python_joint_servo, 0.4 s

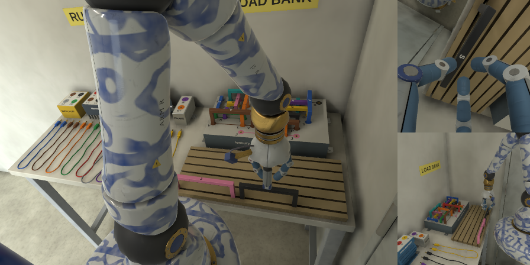R joints 22 10 -11 139 4 31 -34, 312 -156 99, 0 0 -100, 100 -2 0, 22, tips 0 -19 147, 16 9 146, -17 9 147. Torso joints 540. Base. Camera -96 -185 645, 68 31 -67, 27 -95 -17
arm.servo_j([0.381, 0.181, -0.184, 2.418, 0.061, 0.540, -0.599])
arm.gripper.move(0.022)
arm.move_thumb(0.000, -0.019, 0.147)
arm.move_index(0.016, 0.009, 0.146)
arm.move_middle(-0.017, 0.009, 0.147)
torso.move(0.540)
base.move(0.000, 0.000, 0.000)

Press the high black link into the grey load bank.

arm.servo_j([0.385, 0.227, -0.174, 2.425, 0.078, 0.487, -0.617])
arm.move_thumb(0.000, -0.018, 0.146)
arm.move_index(0.016, 0.009, 0.147)
arm.move_middle(-0.016, 0.009, 0.147)
